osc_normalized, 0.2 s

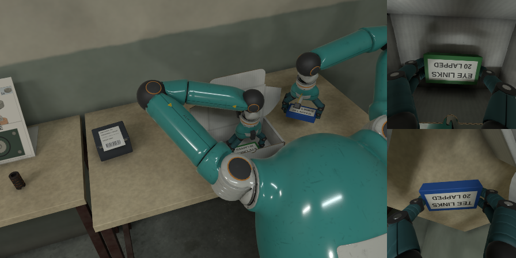R 361 -139 110, 21 -20 -96, 71 71 0, 94, tips 0 -56 146, 12 55 147, -12 55 147. L 325 92 23, 11 0 -99, 0 -100 0, 98, tips 0 59 146, 12 -55 147, -12 -55 147. Base. Camera -431 458 837, 74 -18 -65, -28 -96 -6

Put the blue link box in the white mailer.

[0.000, 0.000, 0.000, 0.000, 0.000, 0.000, -0.25, 0.000, 0.000, 0.000, 0.000, 0.000, 0.000, 0.000, 0.000, 0.000, -0.006, 0.000, 0.096, 0.000, 0.000, 0.000, -0.63, 0.000, 0.023, -0.002, 0.000, -0.018, 0.002, 0.000, -0.018, 0.002, 0.000, 0.000, 0.000]
